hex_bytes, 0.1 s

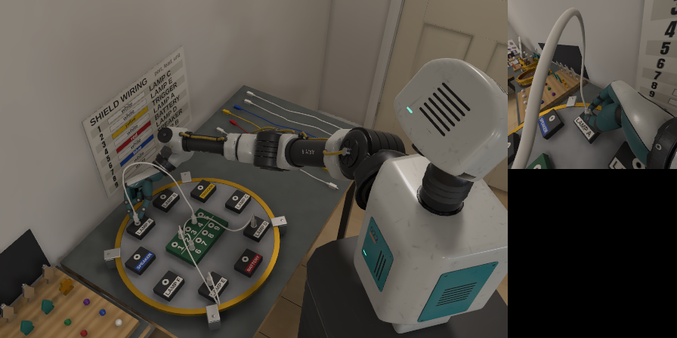R -326 1051 829, -5 63 -77, -100 -5 3, 0, tips 16 37 124, 16 58 126, 6 45 63, -10 43 56, -22 42 51. Base. Camera 1142, 0 72 69, 100 0 0

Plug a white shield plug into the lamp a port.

7E47F4816800800800FF7800800800800800800800800800800800800800800800800800800
